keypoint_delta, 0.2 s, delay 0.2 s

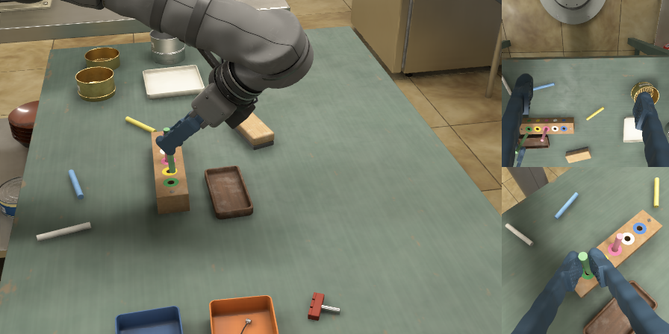R -128 512 841, -62 72 31, 40 -5 92, 9. L -442 332 1007, 0 100 0, 2 0 100, 124. Camera 1478, -1 56 83, 100 1 0

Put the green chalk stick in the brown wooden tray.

R506488503522520494506511488 L500500500
